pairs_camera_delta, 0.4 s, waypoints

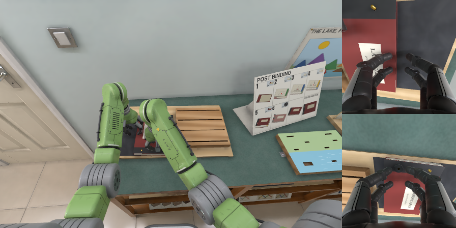R -58 138 746, 0 58 81, -99 11 -9, 28, tips 19 -22 146, 18 22 147, -18 21 146, -18 -22 147. L -182 80 815, 13 63 77, -99 7 10, 28, tips 18 22 146, 18 -23 147, -18 -22 147, -18 21 147. Base. Camera 731, 0 -63 -78

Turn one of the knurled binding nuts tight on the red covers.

R: position x=-13 y=+6 z=-6 rotation rx=+0.2 ry=-34.1 rz=-41.4 grip=+1 thumb thumb_x=+0 thumb_y=+1 thumb_z=+0 index index_x=+0 index_y=+0 index_z=+0 ring ring_x=+0 ring_y=+0 ring_z=+0 | L: position x=+0 y=+2 z=+1 rotation rx=-0.1 ry=-0.1 rz=+0.1 grip=+2 index index_x=+0 index_y=-2 index_z=+0 middle middle_x=+0 middle_y=+0 middle_z=+0 ring ring_x=+0 ring_y=+0 ring_z=+0 | base forward=+0 left=+0 turn_left=+0.0
